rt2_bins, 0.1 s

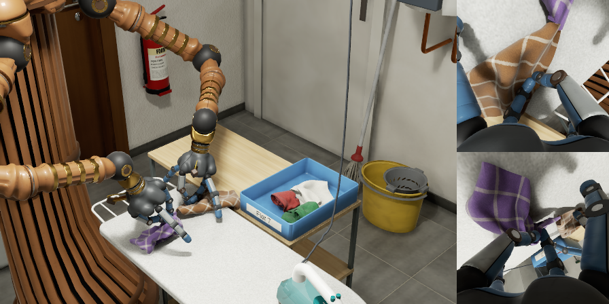R 509 -195 943, 24 40 -88, 46 75 47, 0, tips 0 7 171, 115 0 177, 11 17 184, -116 0 177. L 509 -10 893, -12 -24 -96, -45 -85 27, 0, tips 0 11 179, 139 0 161, 2 -5 175, -140 0 160. Base. Camera 1269 -1575 2124, -32 80 -52, 93 36 -2

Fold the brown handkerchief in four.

0 128 135 127 123 131 124 255 128 128 128 128 128 128 128 128 128 128 128 128 129 129 132 126 128 128 255 128 131 130 128 128 128 128 128 128 128 128 128 128 128 128
